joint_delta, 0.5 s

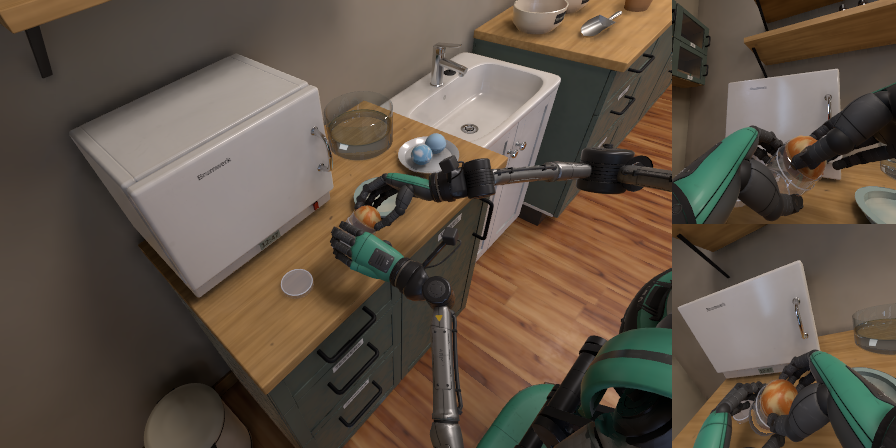R joints 68 24 -63 103 22 -51 104, 587 111 140, 25 80 -54, 97 -19 17, 47, tips 14 16 124, 21 76 125, 4 78 125, -12 71 122, -27 73 110. L joints 28 41 -37 122 -30 -55 105, 595 148 102, 82 -32 -48, -57 -51 -64, 58, tips 15 -9 125, 20 -81 125, 4 -83 125, -13 -81 121, -28 -77 109. Torso joints 231. Camera 174 521 727, 55 -42 -72, -70 -71 -11

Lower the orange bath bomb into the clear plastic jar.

R500500500499501501500508t500497500i500504500m500504500r500505500l500505500 L500500500501500502500485t502455488i500525495m500515497r501508499l500500500
